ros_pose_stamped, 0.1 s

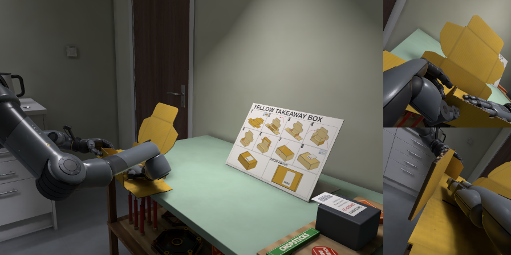R 513 -118 758, -10 38 -92, 18 92 36, 28, tips 58 103 74, 33 143 96, 6 153 101, -22 145 96. L 492 86 854, 20 -94 -26, -98 -21 -1, 30, tips 17 -16 123, 26 -71 126, 6 -54 115, -13 -51 114. Base. Camera 55 -1101 1261, 58 78 -23, 80 -60 2
right_pose: {position: {x: 0.5130, y: -0.1175, z: 0.7580}, orientation: {x: -0.077, y: -0.977, z: -0.188, w: 0.065}}
right_gripper: {position: 0.0281}
right_thumb: {thumb_x: 0.0579, thumb_y: 0.1030, thumb_z: 0.0739}
right_index: {index_x: 0.0333, index_y: 0.1425, index_z: 0.0962}
right_middle: {middle_x: 0.0056, middle_y: 0.1527, middle_z: 0.1013}
right_ring: {ring_x: -0.0220, ring_y: 0.1453, ring_z: 0.0956}
left_pose: {position: {x: 0.4916, y: 0.0861, z: 0.8543}, orientation: {x: 0.616, y: -0.502, z: 0.474, w: 0.379}}
left_gripper: {position: 0.0299}
left_thumb: {thumb_x: 0.0172, thumb_y: -0.0161, thumb_z: 0.1233}
left_index: {index_x: 0.0257, index_y: -0.0712, index_z: 0.1261}
left_middle: {middle_x: 0.0056, middle_y: -0.0537, middle_z: 0.1153}
left_ring: {ring_x: -0.0131, ring_y: -0.0513, ring_z: 0.1135}
base: {forward: 0.0000, left: 0.0000, turn_left: 0.000}

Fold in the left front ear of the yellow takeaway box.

right_pose: {position: {x: 0.5102, y: -0.1220, z: 0.7399}, orientation: {x: -0.091, y: -0.980, z: -0.146, w: 0.096}}
right_gripper: {position: 0.0258}
right_thumb: {thumb_x: 0.0573, thumb_y: 0.1033, thumb_z: 0.0739}
right_index: {index_x: 0.0330, index_y: 0.1422, index_z: 0.0965}
right_middle: {middle_x: 0.0056, middle_y: 0.1487, middle_z: 0.1063}
right_ring: {ring_x: -0.0181, ring_y: 0.1151, ring_z: 0.1186}
left_pose: {position: {x: 0.4938, y: 0.0987, z: 0.8520}, orientation: {x: 0.655, y: -0.450, z: 0.502, w: 0.340}}
left_gripper: {position: 0.0289}
left_thumb: {thumb_x: 0.0173, thumb_y: -0.0174, thumb_z: 0.1237}
left_index: {index_x: 0.0252, index_y: -0.0713, index_z: 0.1260}
left_middle: {middle_x: 0.0056, middle_y: -0.0531, middle_z: 0.1156}
left_ring: {ring_x: -0.0127, ring_y: -0.0511, ring_z: 0.1136}
